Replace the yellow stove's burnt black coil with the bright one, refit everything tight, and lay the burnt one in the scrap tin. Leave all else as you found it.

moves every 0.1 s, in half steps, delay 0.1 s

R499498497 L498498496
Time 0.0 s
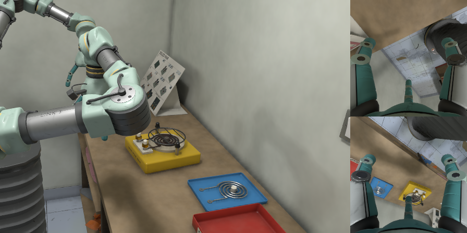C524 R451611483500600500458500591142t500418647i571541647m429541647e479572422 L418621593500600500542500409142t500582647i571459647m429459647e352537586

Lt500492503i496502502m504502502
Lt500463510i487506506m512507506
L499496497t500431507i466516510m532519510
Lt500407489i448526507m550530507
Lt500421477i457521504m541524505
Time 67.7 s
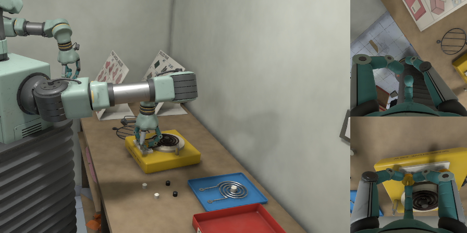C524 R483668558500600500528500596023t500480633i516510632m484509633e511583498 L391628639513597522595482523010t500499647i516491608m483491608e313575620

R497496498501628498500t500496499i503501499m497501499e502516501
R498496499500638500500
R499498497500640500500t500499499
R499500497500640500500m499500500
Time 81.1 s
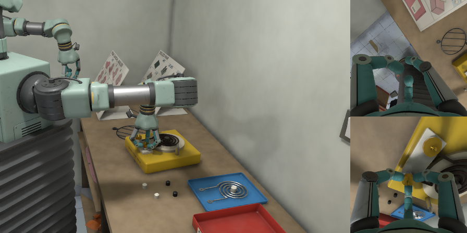C524 R483668558500600500577500564020t500481632i514510632m485508632e511585497 L391629639513597522595482523010t500499647i516491608m483491608e313574621

R497496498500372500500
R497496498500412500500
R497496498500458500500
Rt500506497i494492495m507498496
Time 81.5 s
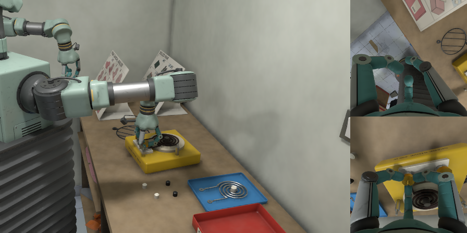C524 R483668558500600500518500598020t500481632i514510632m485508632e511582498 L391629639513597522595482523010t500499647i516491608m483491608e313574621

Rt500507496i493491494m508497495
hold
Rt500505497i494493495m506497496
R497496498500504500500t500502499i498498499m502499499
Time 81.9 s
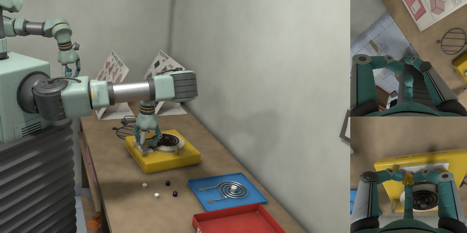C524 R483668558500600500517500599020t500481632i515510632m485509632e511582498 L391629639513597522595482523010t500499647i516491608m483491608e313574621

R497496498500514500500t500499500i500501500m499500500
R498496499500556500500t500498500i502501500m498501500
R498496499500598500500t500497500i503501500m498501500
R499496497500628500500t500497500i503502500m498501500
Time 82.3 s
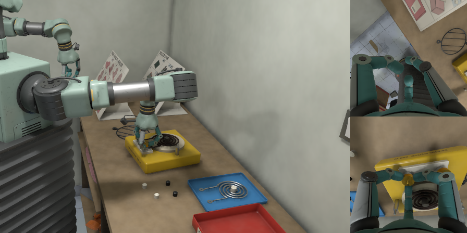C524 R483668558499600500536500593024t500479632i516511632m483510632e511583498 L391628639513597522595482523010t500499647i516491608m483491608e313574621

R499498497500638500500t500497500e501516498
R499498497498640499500t500499500
R498498499498640499500i502500500m498501500
R498496499501638498500i502500500
